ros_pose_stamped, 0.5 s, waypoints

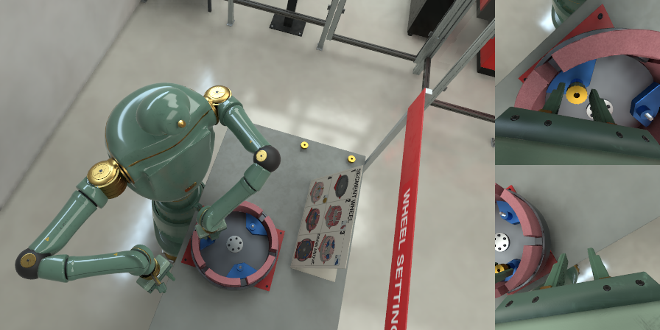R 404 -303 1030, 37 8 -93, 20 -98 0, 39. L 353 -58 942, 0 0 -100, 33 94 0, 46. Base. Camera 654 -259 2307, -28 34 -90, 68 73 6
right_pose: {position: {x: 0.4037, y: -0.3031, z: 1.0302}, orientation: {x: -0.977, y: -0.100, z: -0.189, w: 0.021}}
right_gripper: {position: 0.0386}
left_pose: {position: {x: 0.3532, y: -0.0583, z: 0.9418}, orientation: {x: -0.168, y: -0.986, z: -0.002, w: 0.000}}
left_gripper: {position: 0.0463}
base: {forward: 0.0000, left: 0.0000, turn_left: 0.000}

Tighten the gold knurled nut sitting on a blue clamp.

right_pose: {position: {x: 0.4038, y: -0.3029, z: 1.0301}, orientation: {x: -0.977, y: -0.100, z: -0.189, w: 0.020}}
left_pose: {position: {x: 0.3529, y: -0.0584, z: 0.9419}, orientation: {x: 0.375, y: -0.927, z: -0.002, w: 0.000}}
base: {forward: 0.0000, left: -0.0001, turn_left: 0.000}
